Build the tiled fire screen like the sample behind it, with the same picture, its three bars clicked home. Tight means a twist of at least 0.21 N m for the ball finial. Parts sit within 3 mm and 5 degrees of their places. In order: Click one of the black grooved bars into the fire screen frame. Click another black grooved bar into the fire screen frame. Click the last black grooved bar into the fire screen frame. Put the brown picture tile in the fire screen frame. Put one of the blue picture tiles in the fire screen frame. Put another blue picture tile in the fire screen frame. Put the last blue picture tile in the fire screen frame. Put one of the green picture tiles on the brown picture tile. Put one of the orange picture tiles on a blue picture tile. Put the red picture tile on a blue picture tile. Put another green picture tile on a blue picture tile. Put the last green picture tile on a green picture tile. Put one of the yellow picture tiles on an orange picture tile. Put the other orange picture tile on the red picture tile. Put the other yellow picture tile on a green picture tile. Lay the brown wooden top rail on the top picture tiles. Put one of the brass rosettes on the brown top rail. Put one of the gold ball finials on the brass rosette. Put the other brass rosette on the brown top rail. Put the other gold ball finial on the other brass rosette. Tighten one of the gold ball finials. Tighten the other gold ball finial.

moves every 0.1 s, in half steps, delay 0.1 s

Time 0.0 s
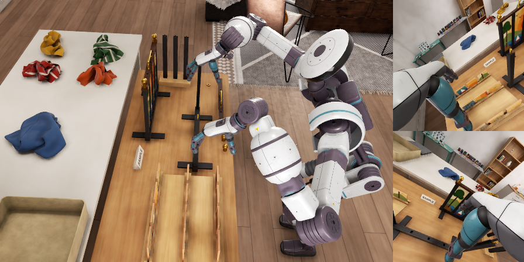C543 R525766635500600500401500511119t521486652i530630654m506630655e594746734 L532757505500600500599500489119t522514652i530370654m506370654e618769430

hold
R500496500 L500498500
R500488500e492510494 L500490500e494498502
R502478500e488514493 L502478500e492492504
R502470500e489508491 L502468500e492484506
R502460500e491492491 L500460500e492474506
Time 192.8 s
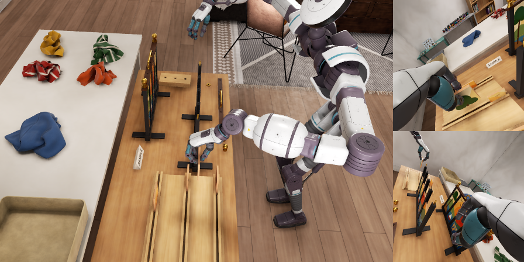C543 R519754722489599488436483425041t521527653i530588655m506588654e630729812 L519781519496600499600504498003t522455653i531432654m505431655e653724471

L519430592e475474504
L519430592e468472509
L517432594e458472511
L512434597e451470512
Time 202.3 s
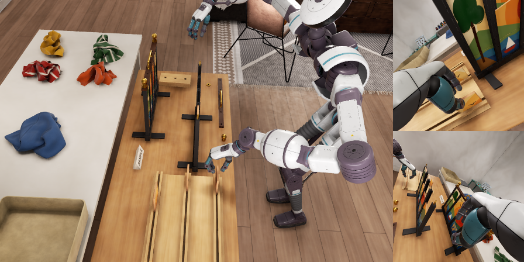C543 R519754722488599488436483425041t521527653i530588655m506588654e630729812 L544831546497600500600503496023t521463654i530420655m506420655e652734472

L498550500i500502500
L500544500
L500532500t500501500
L500516500502498500500
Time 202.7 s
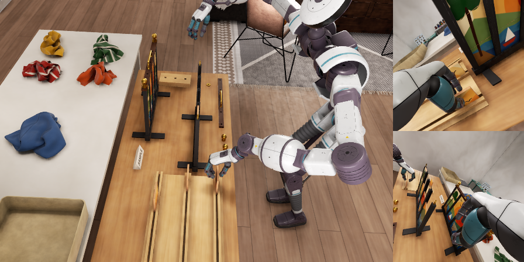C543 R518754722489599488436483425041t521527653i530588655m506588654e630729812 L544840546497600500600503496019t521462654i530422655m506422655e649737472

L500506500
L500500500500500500500
L500500500t500498500i500501500m500502500
Lt500494500i500505500m500505500
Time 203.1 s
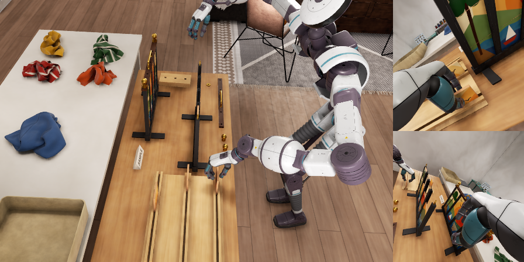C543 R519754722488599488436483425041t521527653i530588655m506588654e630729812 L544841546497600500600503497019t521462653i530422655m506422655e648737473

Lm500505500
Lt500495500i500505500m500506500
Lt500495500i500505500m500506500
Lt500495500i500505500m500506500
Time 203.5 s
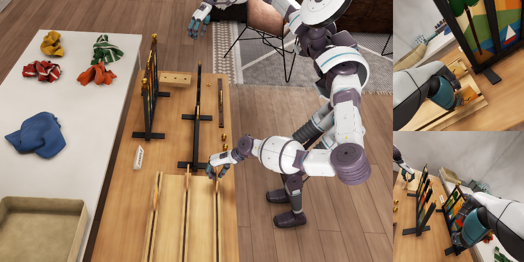C543 R519754722488599488436483425041t521527653i530588655m506588654e630729812 L544841546497600500600503497007t521456654i530427655m506428655e648737473

Lt500500499i500505500m500501500
Lt500495498i500502499m500502498
Lt501487495i500506497m501504497
Lt502480494i500509496m501506497
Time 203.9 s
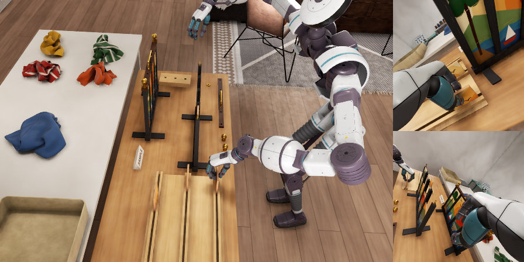C543 R519754722489599488436483425041t521527653i530588655m506588654e630729812 L544841546497600500600503496005t521456653i530431655m505430655e648737473

Lt502479493i499511496m501507497
hold
Lt502481494
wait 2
L500480500
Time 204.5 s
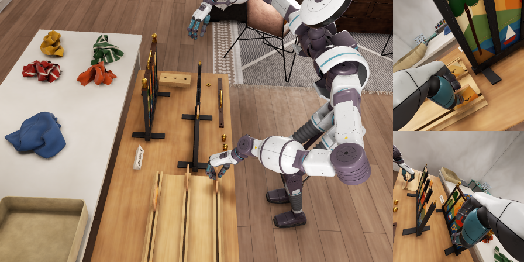C543 R519754722488599488436483425041t521527653i530588655m506588654e630729812 L544841546497600500600503496003t521453653i529430655m506430655e648737473

L500456502e511482498
L498432510e511476498
L497420520e509478497
L496410538e496480499
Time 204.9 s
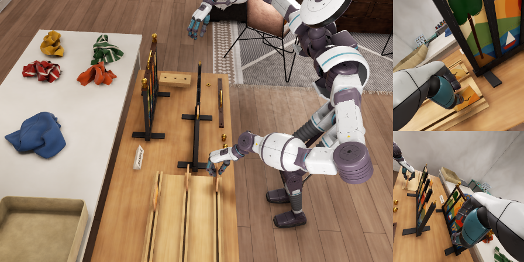C543 R518754722488599488436483425041t521527653i530588655m506588654e630729812 L543834546497600500600503497003t521453653i529430655m506430655e650735472

L492400549e484476501
L490398559e471474503
L489398563e463474506
L489400565e456472507
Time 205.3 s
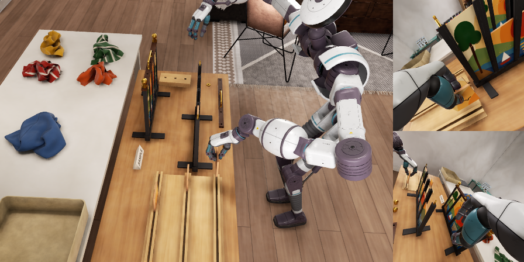C543 R519754722489599488436483425041t521527653i530588655m506588654e630729812 L542815555497600501600503497003t521453653i529430655m506430655e648730472

L491404565e450468510
L489402565502498500500
L487402565
L485402566500500500500
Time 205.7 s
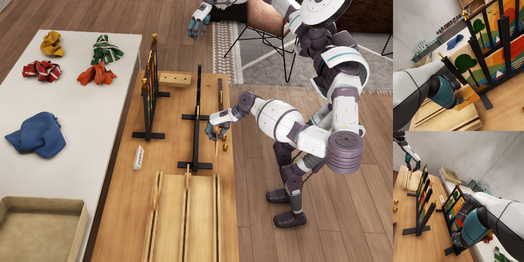C543 R519754722489599488436483425041t521527653i530588655m506588654e630729812 L540795568496600501600504497002t521453653i529430655m506430655e638724475

L483404566e431452527
L478406567e426448532
L476406569e427444538
L472412572e424444542
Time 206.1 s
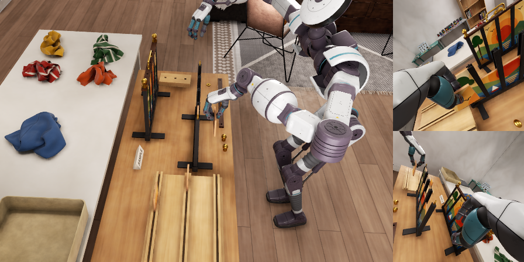C543 R518754722488599488436483425041t521527653i530588655m506588654e630729812 L537775581496600501600504498002t521453653i529430655m506430655e625716480

L467412574e423442550
L461416575e422444556
L456426578e421450560
L448438578e420456566
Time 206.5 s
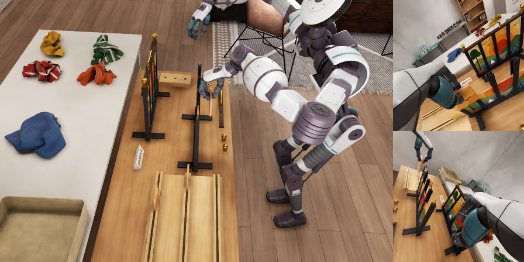C543 R519754722489599488436483425041t521527653i530588655m506588654e630729812 L530758596497600501600503498002t521453653i529430655m506430655e609705490

L444454578502498502500i500513495e424464566
L449474562e440476555
L462486544
L480496521
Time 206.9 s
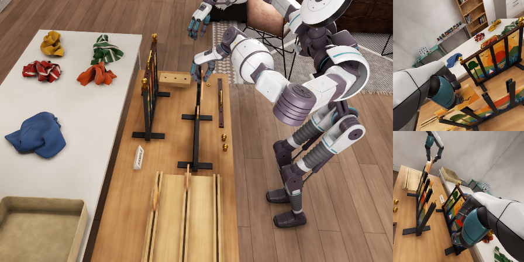C543 R518754722489599488436483425041t521527653i530588655m506588654e630728812 L520748611496600501600504498002t521453653i530430655m506430655e595697503

hold
hold
hold
hold
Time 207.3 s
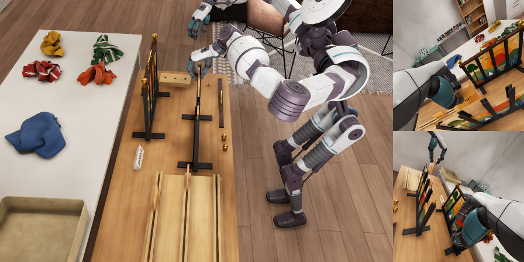C543 R519754722489599488436483425041t521527653i530588655m506588654e630728812 L518748614496600502600504499002t521453653i530430655m506430655e592696505

hold
L500500500
hold
hold
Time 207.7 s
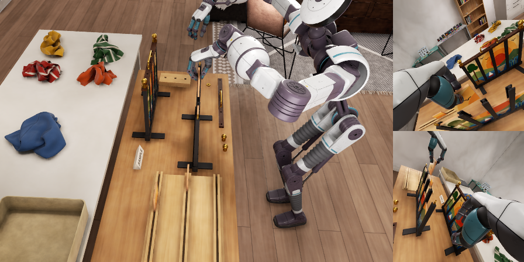C543 R518754722489599488436483425041t521527653i530588655m506588654e630728812 L518748614496600502600505499002t521453653i530430655m506430655e592696505

L503508505496504501500
L506518511489508502500
L506524513488506500500
L504522513488502500500
L501518506488500500500
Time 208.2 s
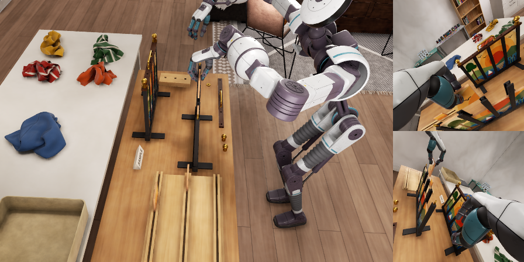C543 R519754722489599488436483425041t521527653i530588655m506588654e630728812 L518751615495600497600505495002t521453653i530430655m506430655e590696507

L501516504488500500500
L500514500492500501500
L500516500
L502512502
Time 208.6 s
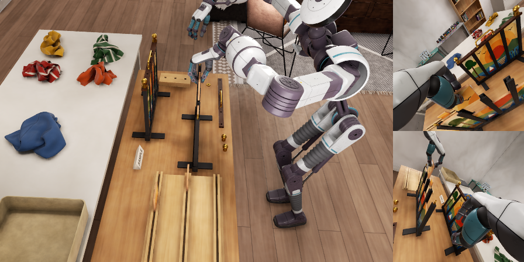C543 R518754722489599488436483425041t521527653i530588655m506588654e630728812 L519755616495599489600505494002t521453653i530430655m506430655e587696510

L501508504502500500500e500498502
L500504500508500499500
L499506494512500500500
L500508488514500500500
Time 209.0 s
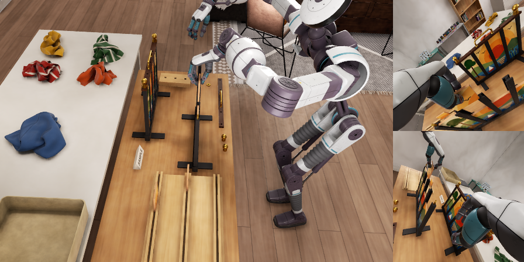C543 R518754722489599488436483425041t521527653i530588655m506588654e630729812 L519757617494599491600505494002t521453653i530430655m506430655e587697510

L500514486512500500500
L500520488510500500500
L500522490508500499500
L501514494
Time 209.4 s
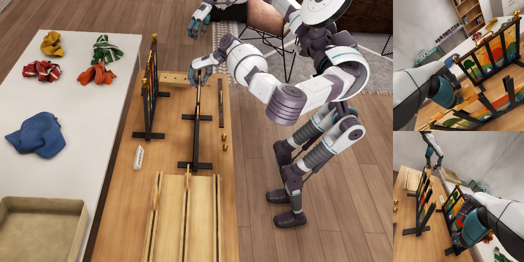C543 R519754722488599488436483425041t521527653i530588655m506588654e630729812 L519760614495600499600505495002t521453653i530430655m506430655e591701505

hold
L500500500
hold
L500500500
L500508500
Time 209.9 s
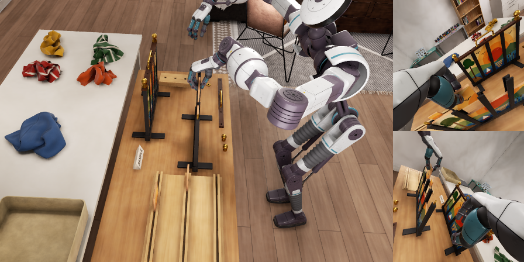C543 R519754722488599488436483425041t521527653i530588655m506588654e630729812 L519762614495600501600505495002t521453653i530430655m506430655e591704503

L500522500
L500546500e493516503
L500566500e492526501
L500574500e491532503
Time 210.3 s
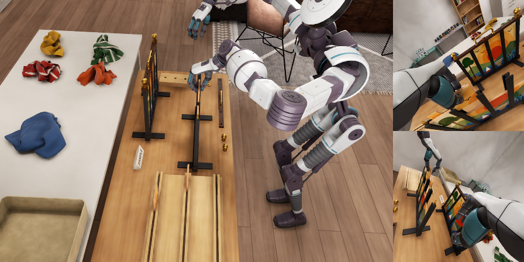C543 R519754722489599488436483425041t521527653i530588655m506588654e630729812 L519766614495600501600505495002t521453653i530430655m506430655e591705503

L502568498
L500550500
L500534500
L500522500t501491497i500506498m500504499
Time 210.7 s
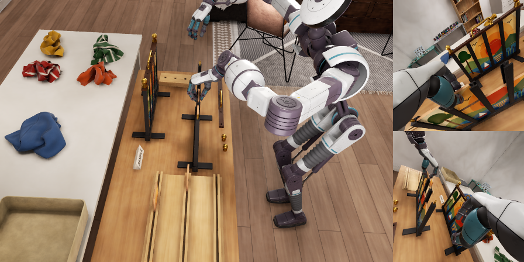C543 R518754722489599488436483425041t521527653i530588655m506588654e630729812 L519779614495600501600505495002t522453653i530430655m506430655e589712503

Lt501500500i500501500m500501500
Lt500501500i500499500m500499500
hold
Lt500500499i500499500m500499500
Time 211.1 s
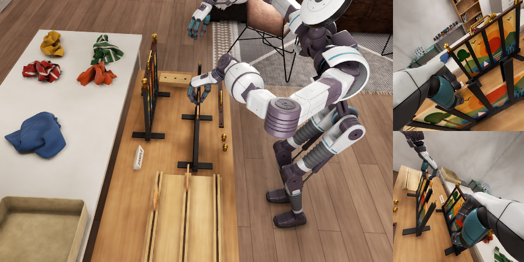C543 R519754722488599488436483425041t521527653i530588655m506588654e630729812 L519782614495600501600505495006t522455654i530429655m506429655e589714503

Lt500501500i500499500m500499500
Lt500505500i500495500m500495500
Lt500506500
Lt500504500
Lt500501500i500499500
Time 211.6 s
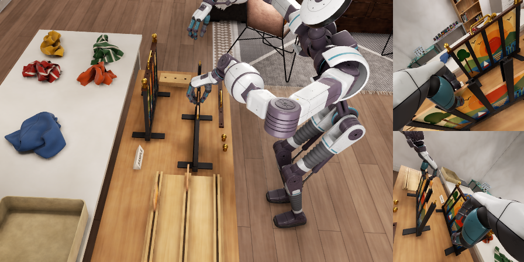C543 R519754722489599488436483425041t521527653i530588655m506588654e630729812 L519782614495600501600505495014t522459653i530425655m506425655e589714503

hold
Lt500499500i500501500
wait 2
L500478500t500503500i500497500m500497500
L500456500t500504500i500495500m500496500e504474503
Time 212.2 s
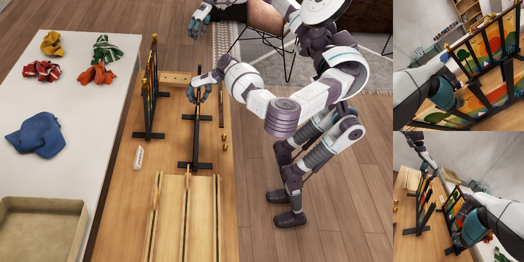C543 R519754722488599488436483425041t521527653i530588655m506588654e630729812 L519782614495600501600505495016t522460653i530424655m506424655e589714503

L498442498e508466499
L497446493t500502500e509472495
L485448471e522478488
L473458445e535484475
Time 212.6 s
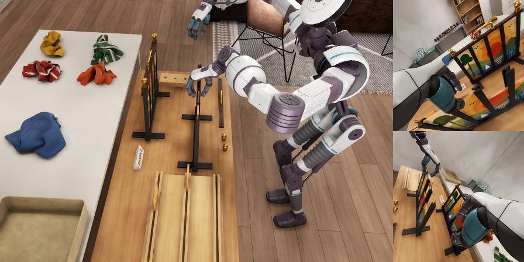C543 R519754722488599488436483425041t521527653i530588655m506588654e630729812 L518771613495600501600505495024t521464653i530420655m506420655e591708503

L459464418
L451474405
L448496398
L448514400e542518469
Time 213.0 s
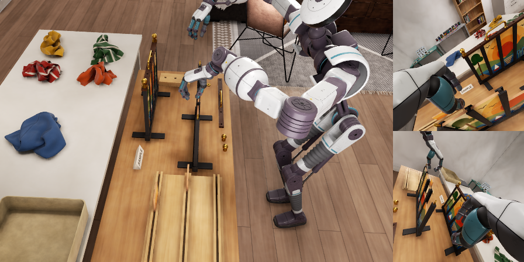C543 R519754722488599488436483425041t521527653i530588655m506588654e630728812 L510765597495600501600505495024t521464653i530420655m506420655e599707496

L449536404500498500500e533520473
L451550408498498500500e528528476
L454564413m500500499e521536481
L457570416e521534481
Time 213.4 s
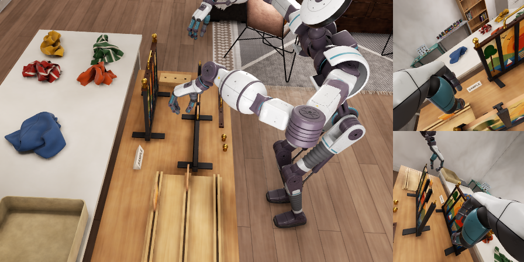C543 R519754722488599488436483425041t521527653i530588655m506588654e630729812 L499772577496600500600504496024t521464653i530420655m506420655e606712490

L459570418e516532487
L463576419e514534488
L461572420e512528492
L465578419500498500500
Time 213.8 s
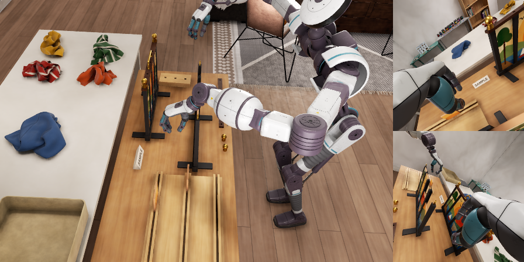C543 R518754722488599488436483425041t521527653i530588655m506588654e630729812 L491787561496600500600504495024t521464653i530420655m506420654e609719487

L465578419
L467580419
L465578419
L467578419e496526501
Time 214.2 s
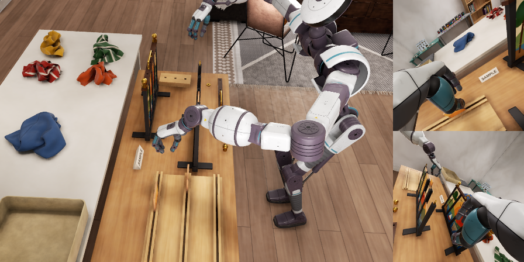C543 R519754722488599488436483425041t521527653i530588655m506588654e630728812 L484803545497600500600503496024t521464653i530420655m506420654e610725487

L467576421
L467576421500500500500
L467574421
L470574426
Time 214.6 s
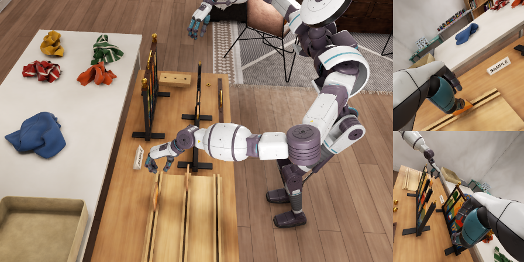C543 R519754722488599488436483425041t521527653i530588655m506588654e630729812 L477818529497600500600503496024t521464653i530420655m506420654e609731487

L477558441e482522511
L485540459
L491518478
hold
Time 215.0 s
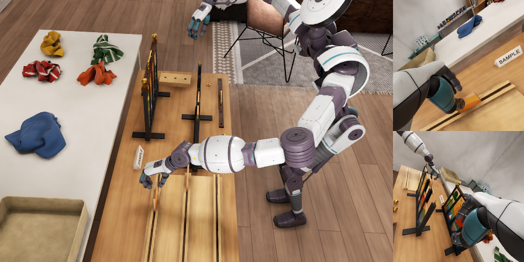C543 R518754722488599488436483425041t521527653i530588655m506588654e630729812 L473829518497600500600503496024t521464653i530420655m506420654e606736490

hold
hold
hold
L500514500t500499500i500501500
L500528500498500500500t500495499i500504499m500501500
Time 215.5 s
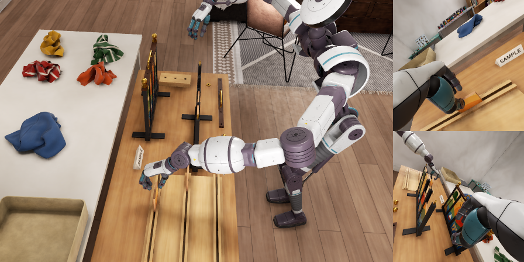C543 R519754722488599488436483425041t521527653i530588655m506588654e630729812 L473829518497600500600503496024t521464653i530420655m506420654e605736490

L500544502t500498500i500502500
L500548502t500497499i500502499
L500546500500498500500t501493498i500505499m500502499
L500534500t500501500i500500501m500501500
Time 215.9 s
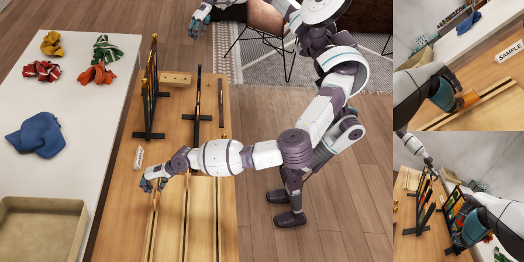C543 R519754722488599488436483425041t521527653i530588655m506588654e630729812 L473836518497600499600503496019t521461653i530422654m506421654e604740491

L500518500i500499501
hold
hold
Lt500499500i500503499m500501500
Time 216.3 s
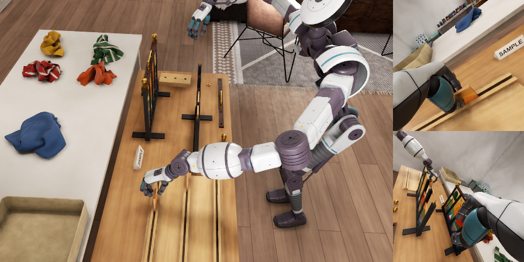C543 R519754722488599488436483425041t521527653i530588655m506588654e630729812 L473841518497600499600503497019t521461653i530423655m506422654e603742492

L500500500t500496500i500506499m500504500
Li500505500
Lt500496500i500504500m500504500
Lt500497500i500504500m500504500
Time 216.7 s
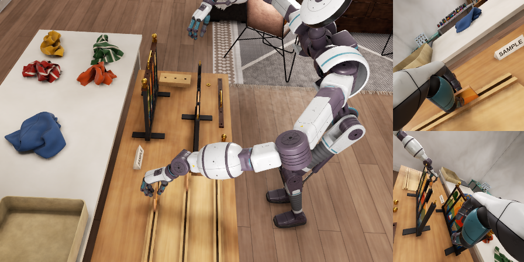C543 R519754722489599488436483425041t521527653i530588655m506588654e630729812 L473841518497600499600503497012t521459653i530428654m506425654e603742492

Lt500497500i500505500m500504500
Lt500496500m500504500
Lt500501500i500499500m500504500
Lm500505500
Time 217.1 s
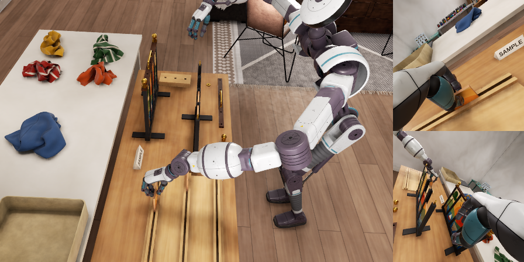C543 R519754722488599488436483425041t521527653i530588655m506588654e630729812 L473841518497600499600503497006t522457653i530431655m506429654e603742492

Lt500496499i500504499m499500500
Lt501487497i500509498m500501499
Lt502480494i499513496m500503498
Lt502480493i499513495m500505497
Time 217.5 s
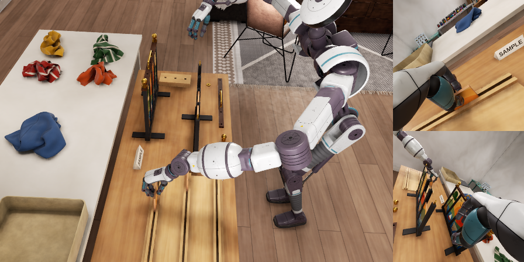C543 R519754722488599488436483425041t521527653i530588655m506588654e630729812 L473841518497600499600503497004t522456653i530432655m506431655e603742492

Li499514495m500506497
hold
hold
L500480500e503484496
L500460502e507476493
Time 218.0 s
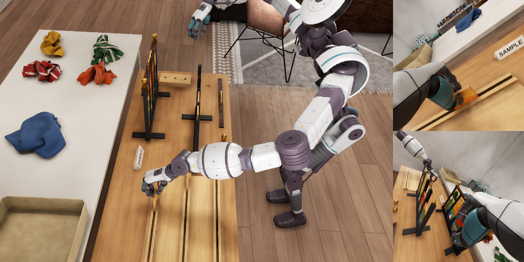C543 R519754722488599488436483425041t521527653i530588655m506588654e630729812 L473841518497600499600503497003t521455653i530432655m505431654e603742492

L502438511e510468489
L508432526
L515424545498500500500
L517420566
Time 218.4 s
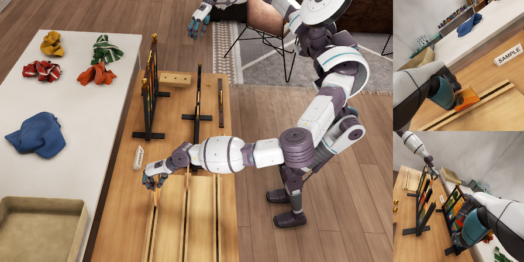C543 R518754722489599488436483425041t521527653i530588655m506588654e630729812 L474829521497600499600503497003t521455653i530432655m505431654e605737490

L521418579e505464495
L524422583e507464495
L524424585e502466498
L526428588e498472502
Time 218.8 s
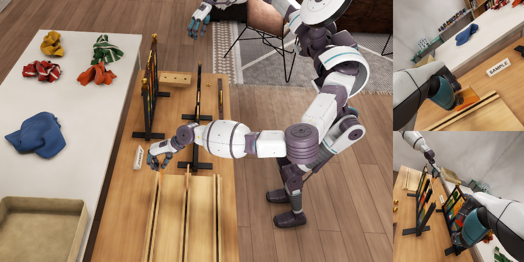C543 R518754722489599488436483425041t521527653i530588655m506588654e630729812 L478813536496600498600504497003t521455653i530432655m505431654e607730488

L526426588e493470505
L525428589e491470507
L525430589e484468511
L527432590
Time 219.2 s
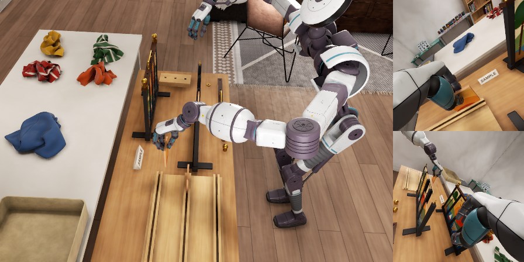C543 R519754722489599488436483425041t521527653i530588655m506588654e630728812 L484799554496600498600504497003t521455653i530432655m505431654e606724489

L527430590
L527434590
L525432589e472468522
L527432590e472462524
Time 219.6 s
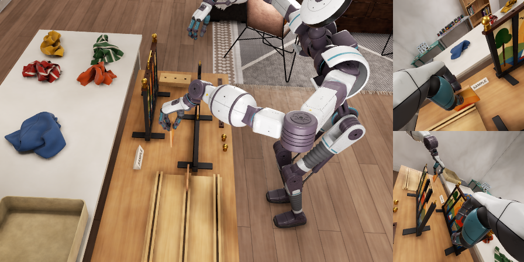C543 R519754722489599488436483425041t521527653i530588655m506588654e630728812 L489785572496600499600504497003t521455653i530432655m505431654e603719492

L529432592e466458531
L527430592e464460534
L529438592e461464536
L531440592e463464538
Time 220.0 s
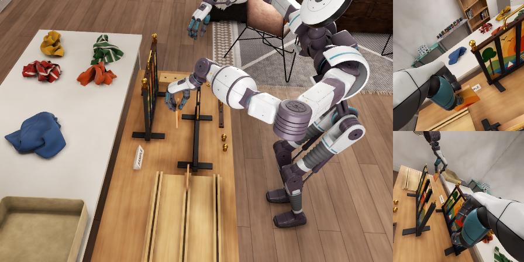C543 R519754722489599488436483425041t521527653i530588655m506588654e630729812 L495772590496600499600504497003t521455653i530432655m505431654e596711497

L531438592e462458542
L533442595e462456546
L537444595500498500500t502482494i500515494
L540450598
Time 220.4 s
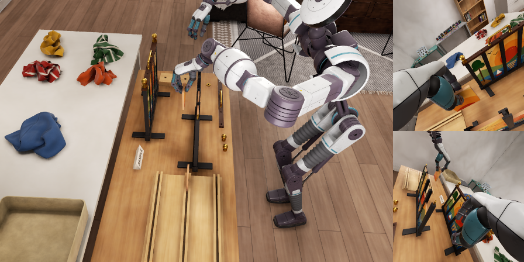C543 R518754722489599488436483425041t521527653i530588655m506588654e630728812 L501760609496600499600504497003t521455653i530432655m505431654e589703506

L542452598e460462556
L546460597e462460558
L551470596e463462561
L550478590e466468559
